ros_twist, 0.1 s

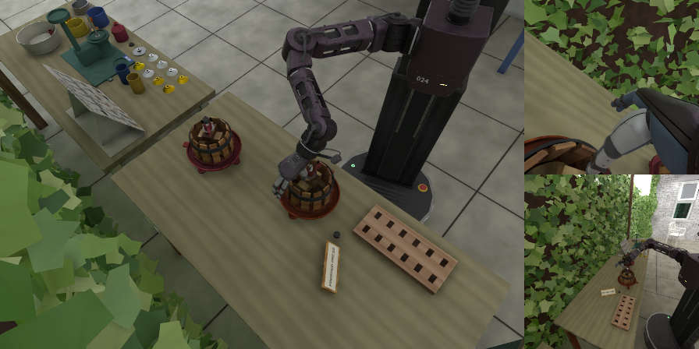R 587 -286 194, 8 -5 -100, 86 -50 10, 81, tips 12 -8 102, 20 90 104, 6 90 105, -9 34 56, -18 34 49. Base. Camera 1086 -84 1082, -47 -28 -83, -42 90 -7

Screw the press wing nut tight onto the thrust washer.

twist: {linear: {x: -0.116, y: -0.067, z: 0.000}, angular: {x: 0.00, y: 0.00, z: 0.00}}
gripper: {position: 0.081}
thumb: {thumb_x: 0.021, thumb_y: -0.004, thumb_z: 0.000}
index: {index_x: 0.000, index_y: 0.000, index_z: 0.000}
middle: {middle_x: 0.000, middle_y: 0.000, middle_z: 0.000}
ring: {ring_x: 0.000, ring_y: 0.000, ring_z: 0.000}
little: {little_x: 0.000, little_y: 0.000, little_z: 0.000}
cmd_vel: {linear: {x: 0.000, y: 0.000}, angular: {z: 0.00}}
